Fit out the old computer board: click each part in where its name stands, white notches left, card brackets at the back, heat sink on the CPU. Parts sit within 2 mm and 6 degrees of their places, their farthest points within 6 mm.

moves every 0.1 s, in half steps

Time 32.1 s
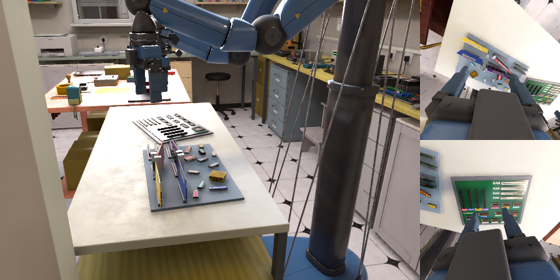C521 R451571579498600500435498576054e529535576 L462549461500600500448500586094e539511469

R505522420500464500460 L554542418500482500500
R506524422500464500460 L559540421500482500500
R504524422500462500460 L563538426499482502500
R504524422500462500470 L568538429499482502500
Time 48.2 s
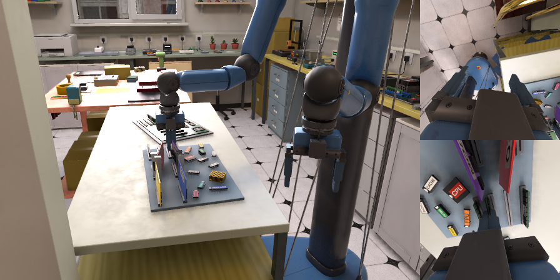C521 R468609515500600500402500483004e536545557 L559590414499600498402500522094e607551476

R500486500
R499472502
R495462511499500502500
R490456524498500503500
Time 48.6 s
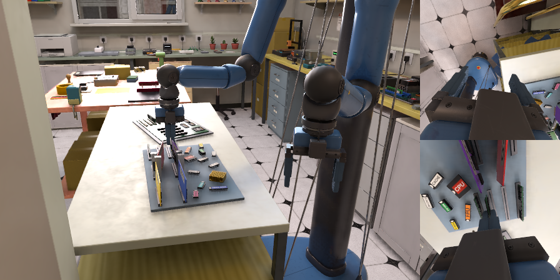C521 R467603517498600499402498483004e537546558 L559590414499600498402500522094e607551476

R479466548
R471482574
R464492588501498498500
R461496593502496497500
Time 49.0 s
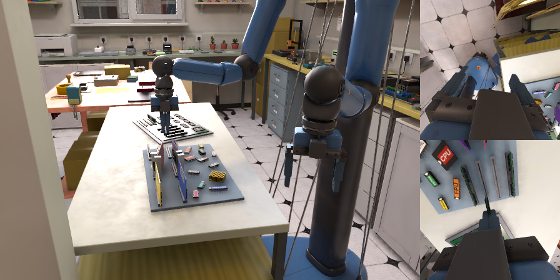C521 R461599533499600499402499481004e536546563 L559590414499600498402500522094e607552476

R461498593502488497500
R461498593503480499500
R459500592502476501500
R459500592502476501500
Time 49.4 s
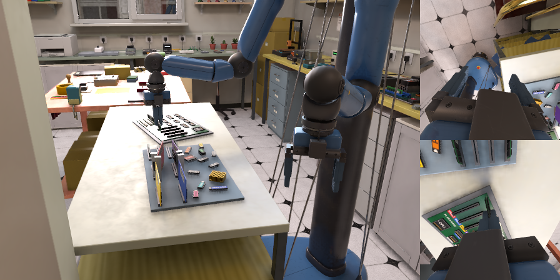C521 R451599554500600499406500467004e531545568 L559590414499600498402500522094e607552476

R461498593500476500500
R460498595500476500500
R460500595502480501500
R459500592502484501500
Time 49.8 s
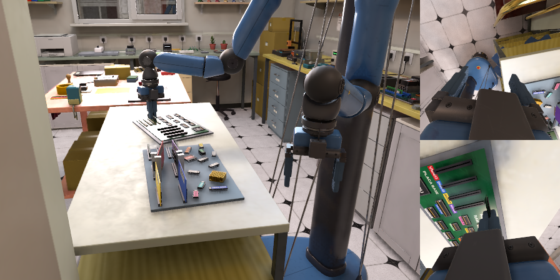C521 R442599575500600500412500452004e523542574 L559590414499600498402500522094e607551476

R461498589
R462500587
R470506575502498501500
R477512556
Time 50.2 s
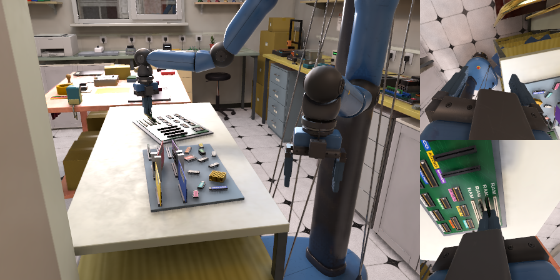C521 R435600593500600500414500449004e514536581 L559590414499600498402500522094e607551476

R487518532
R494520513
R498516503
R500508500
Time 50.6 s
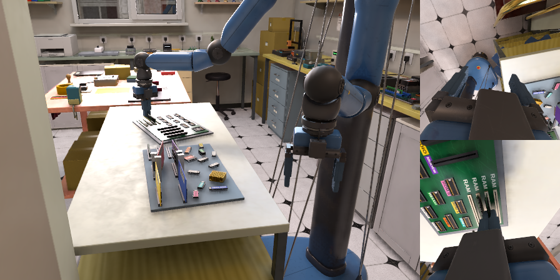C521 R433604596500600500414500449004e512534583 L559590414499600498402500522094e607551476

hold
hold
hold
R500506500
R500514500
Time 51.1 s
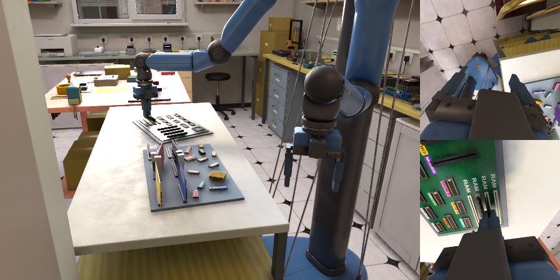C521 R433605596500600500414500449004e512534583 L559590414499600498402500522094e607551476

R500518500
R500516500
R500510500
hold
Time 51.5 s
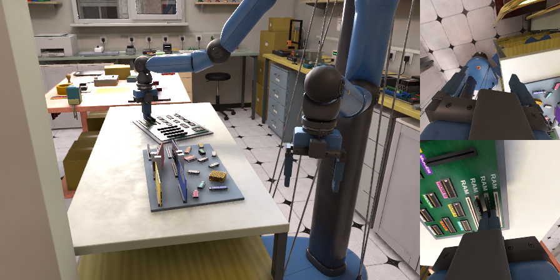C521 R433608596500600500414500449004e511534583 L559590414499600498402500522094e607551476

hold
hold
R500522500
R500538500
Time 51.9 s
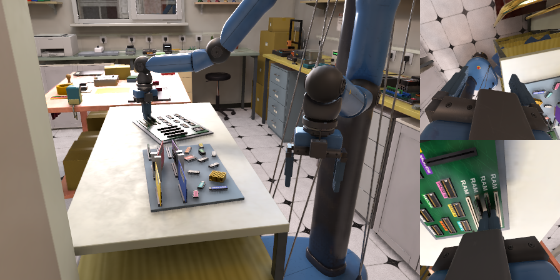C521 R433608596500600500414500449004e510533583 L560590414499600499402499522094e607551476

R500542500
hold
hold
R503532499
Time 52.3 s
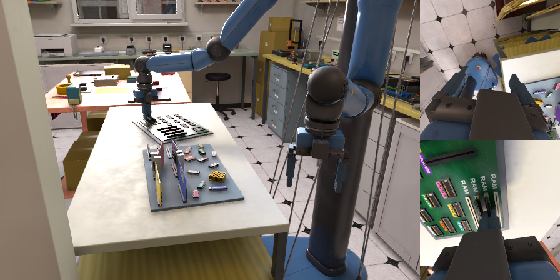C521 R433608596499600500414500449004e509532584 L560590414499600499402499522094e607551476

R503522499
R500514500
R500508500
R500504500
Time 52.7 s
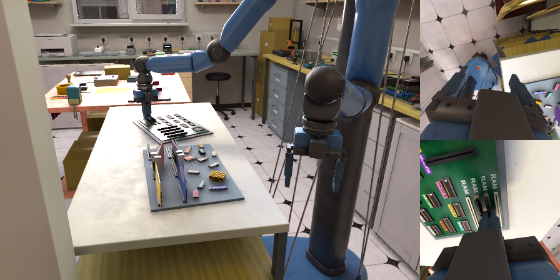C521 R433608596500600500414500449004e511534583 L559590414499600498402500522094e607552476

R500500500
R500496500
hold
R500494500
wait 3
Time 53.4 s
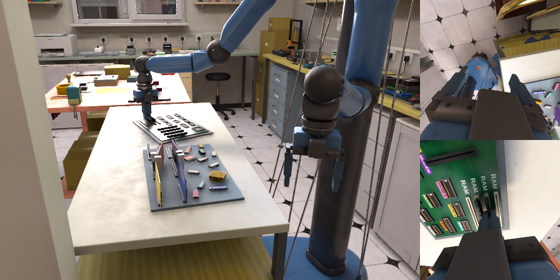C521 R433608596500600500414500449004e511534583 L559590414499600498402500522094e607552476

hold
R500494500500502500510
R500494500500502500506
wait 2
R504494498498500499500
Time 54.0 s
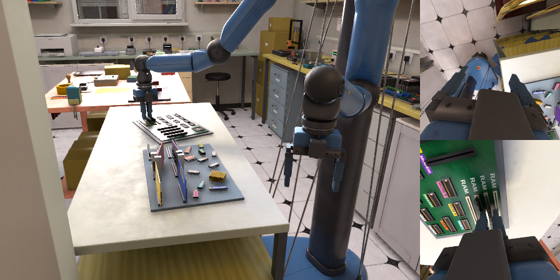C521 R433607596500600500414500450010e511534583 L559590414499600498402500522094e607551476

R502480497
R502472485500500500504
R508470465
R515474439
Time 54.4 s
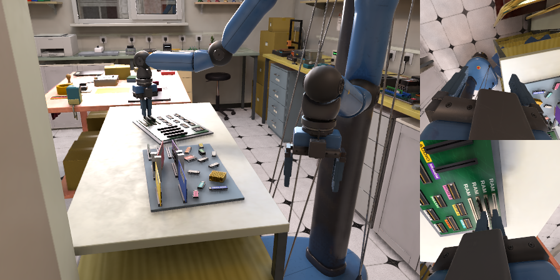C521 R434601592500600500414500450014e513536581 L559590414499600498402500522094e607551476

R521486414
R525494400500502500500
R531496397500508500500
R537496398498514499500
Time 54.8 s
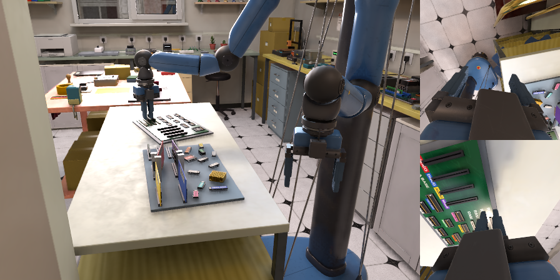C521 R440599571499600500412500452014e520540573 L559590414499600498402500522094e607551476

R540496402498518499500
R544498403498520499500
R549498403500520500500
R552498405500520500500
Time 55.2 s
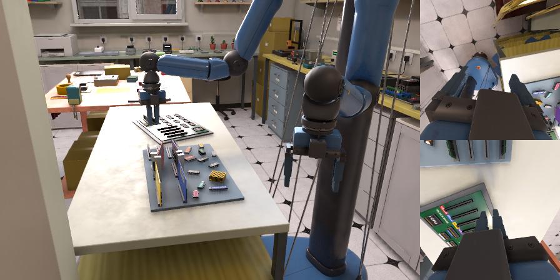C521 R449598550500600500406500465014e528543566 L559590414499600498402500522094e607551476

R555500407498520499500
R559504412498516499500
R564506417498508499500
R561508425
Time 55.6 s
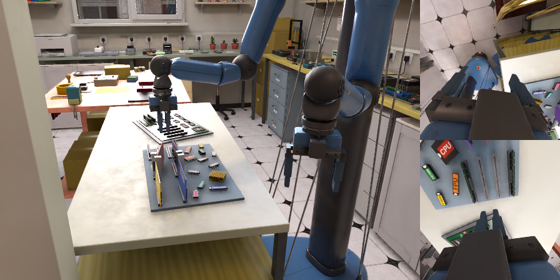C521 R463599530500600500403500476014e536546562 L559590414499600498402500522094e607551476

R555512438
R543514454500502500500
R528516470
R516514482
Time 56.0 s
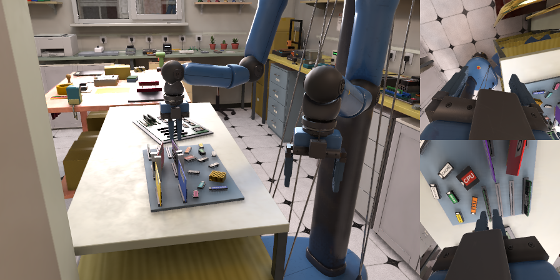C521 R472602519500600500403500477014e541547560 L559590414499600498402500522094e607551476

R508508491
R504504498
hold
hold
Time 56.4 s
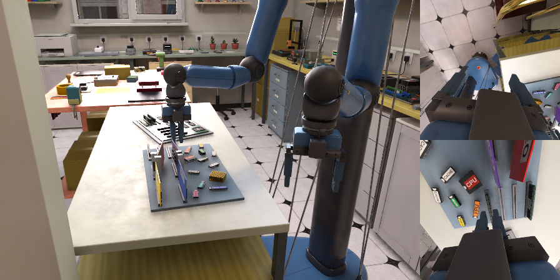C521 R473603518500600500403500477014e541547560 L559590414499600498402500522094e607551476

hold
R500510500
R500520500
R500522500
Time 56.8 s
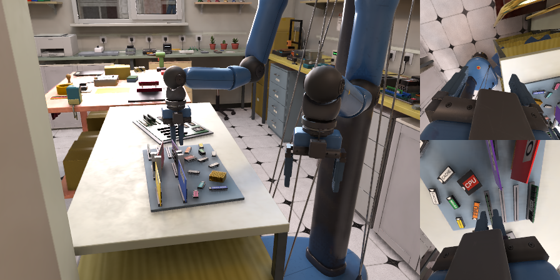C521 R473606518500600500403500477014e541547560 L559590414499600498402500522094e607552476

R500520500
R500514500
R500510500
hold
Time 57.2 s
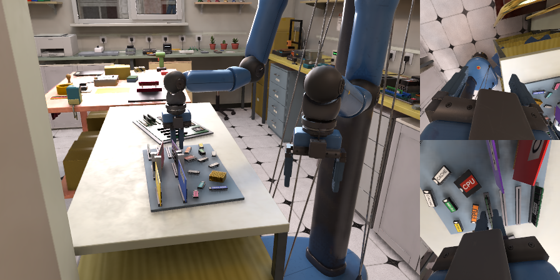C521 R474609518500600500403500477014e541547560 L559590414499600498402500522094e607551476

hold
R500498500500498500485
hold
hold
hold
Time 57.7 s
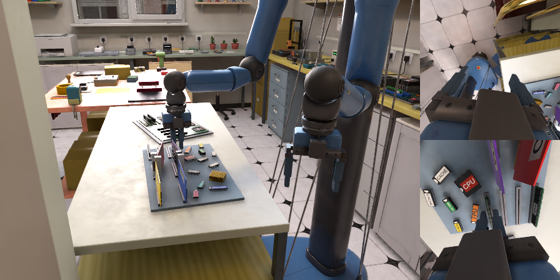C521 R473609518500600500403500476009e541547560 L559590414499600498402500522094e607551476

hold
hold
hold
hold
R500486500
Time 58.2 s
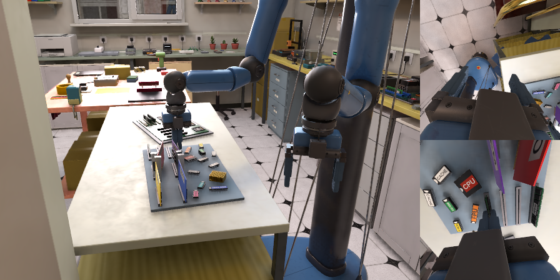C521 R474609518500600500403500476004e541547560 L559590414499600498402500522094e607551476

R498472503
R494460513
R487456525
R472466549
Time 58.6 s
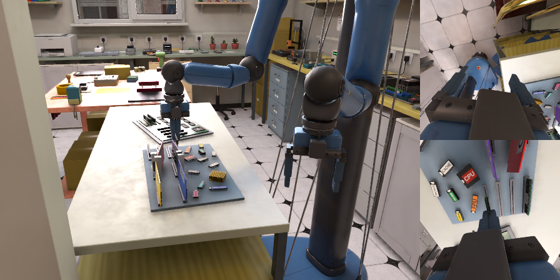C521 R471600522500600500403500476004e541547561 L559590414499600498402500522094e607551476

R458480571
R451486583
R448488588500496500500
R449490589500488500500
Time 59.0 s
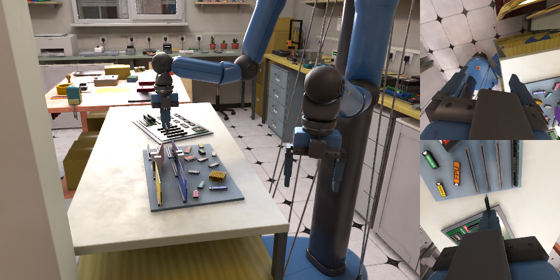C521 R460597540500600499404500474004e536547565 L559590414499600498402500522094e607551476

R451490590502482501500
R449488589502480501500
R449488589502480501500
R448488588502480501500
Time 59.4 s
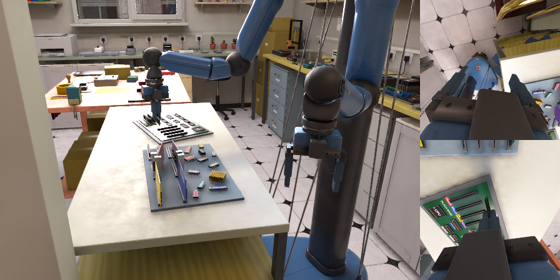C521 R449595560500600500409500459004e529544569 L559590414499600498402500522094e607551476

R448490588500480500500
R448492590500484500500
R448496590502488501500
R449504586
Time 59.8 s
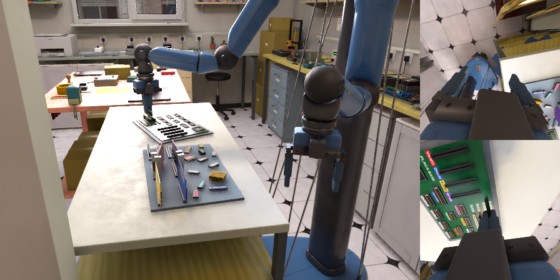C521 R437594580500600500414500449004e518539576 L559590414499600498402500522094e607551476

R452514581
R463526564
R474534545
R486534527
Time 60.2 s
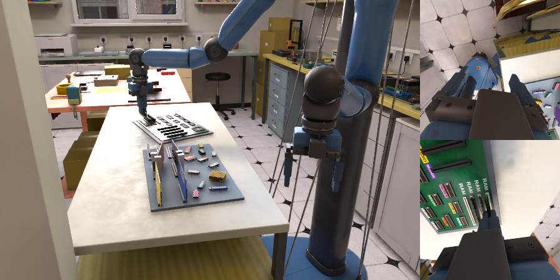C521 R429600593500600500414500449004e509532582 L559590414499600498402500522094e607551476

R494526510
R499516502
R500508500
hold
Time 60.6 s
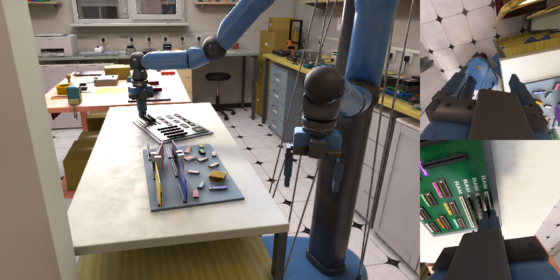C521 R429604594500600500414500449004e507531583 L559590414499600498402500522094e607551476

hold
hold
R500508500
R500514500
R500516500
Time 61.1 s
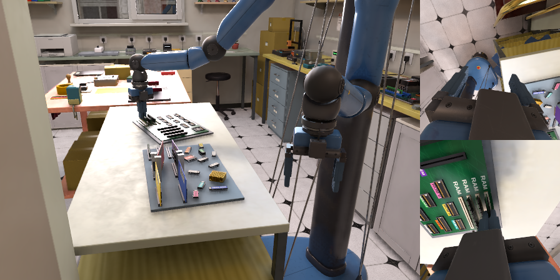C521 R429606594500600500414500449004e506530583 L559590414499600498402500522094e607551476

R503516499
R503512499
hold
hold
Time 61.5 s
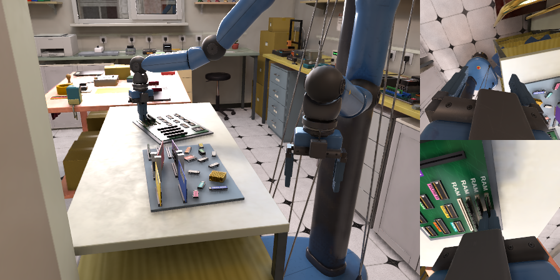C521 R429607594500600500414500449004e506530583 L559590414499600498402500522094e607551476

hold
R500522500
R500538500
R500540500
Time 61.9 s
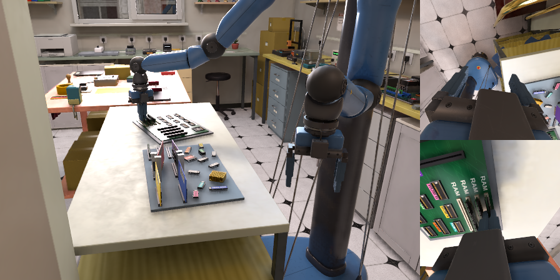C521 R429608594499600500414499449004e504528583 L560590414499600499402499522094e607551476

hold
hold
R503542499
R503540499
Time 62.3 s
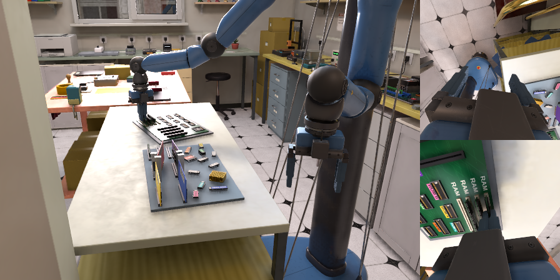C521 R429608594499600500414500449004e504528583 L560590414499600499402499522094e607551476

R500532500
R500522500
R500514500
R500508500
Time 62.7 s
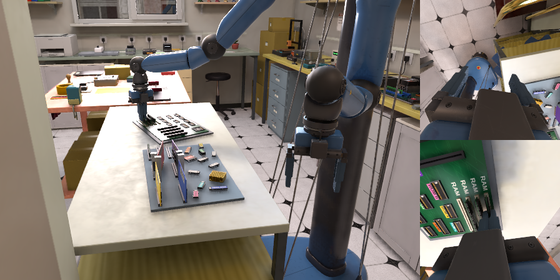C521 R429608594500600500414500449004e506530583 L559590414499600498402500522094e607552476

R500504500
R500500500
R500496500
R500494500
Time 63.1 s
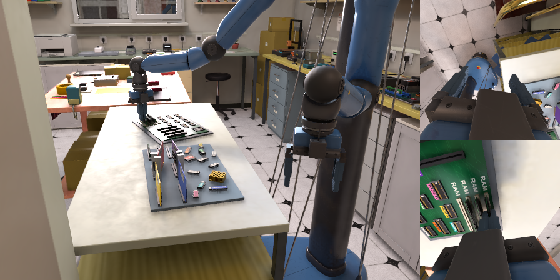C521 R429608594500600500414500449004e506531583 L559590414499600498402500522094e607552476

hold
hold
hold
hold
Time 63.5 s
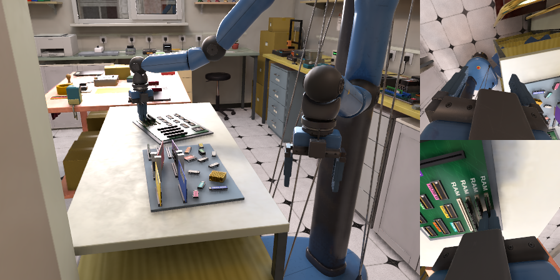C521 R429608594500600500414500449004e506531583 L559589414499600498402500522094e607552476

hold
R500494500498500499510
R500494500498500499506
hold
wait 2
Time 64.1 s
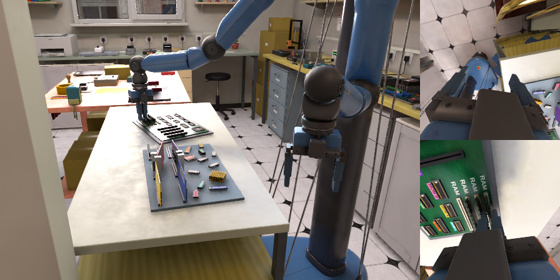C521 R429607594500600500414500449010e506530583 L559589414499600498402500522094e607551476

hold
R503494499
R501480498
R504468490500500500504
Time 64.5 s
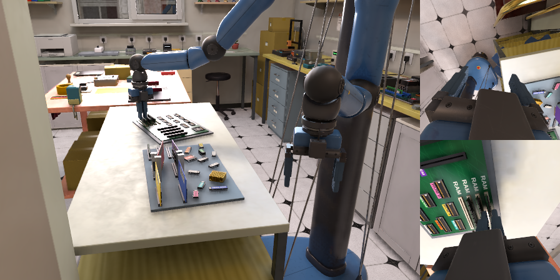C521 R429605594500600500414500449010e507531583 L559590414499600498402500522094e607551476

R505458480
R512464458
R519482427
R523496406500502500500
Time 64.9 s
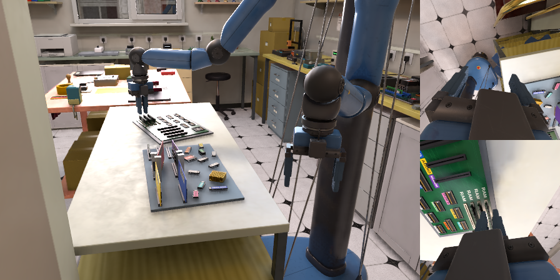C521 R431598584500600500414500449014e511534578 L559590414499600498402500522094e607551476

R526500398500506500500
R525500395500510500500
R526502394498518499500
R527502397498522499500
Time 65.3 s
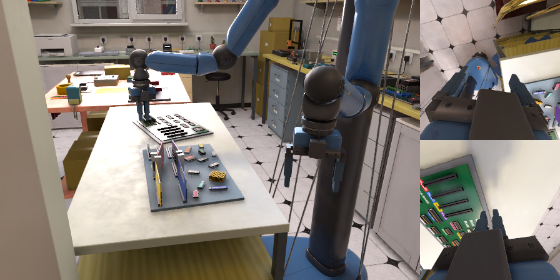C521 R437598561500600500410500457014e517538569 L559590414499600498402500522094e607551476

R527500397500522500500
R525502395500522500500
R525502395498522499500
R524502397498516499500
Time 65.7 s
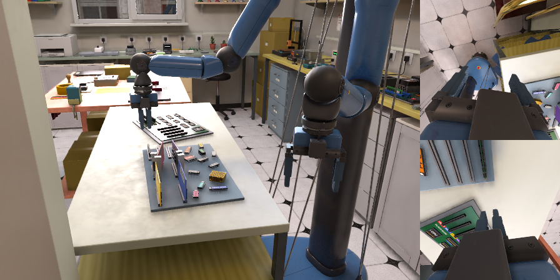C521 R443598538500600500404500473014e520539561 L559590414499600498402500522094e607551476

R526502398500508500500
R523504406
R519506420
R515510441
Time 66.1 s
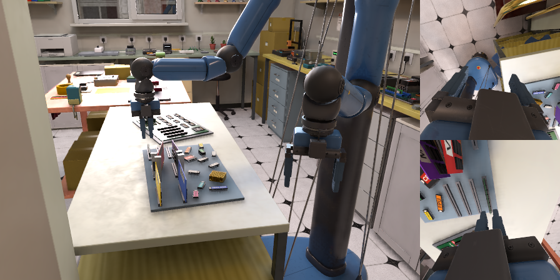C521 R448599517500600501403500477014e520537552 L559590414499600498402500522094e607551476

R508520468
R504520486
R500512496
R501506498
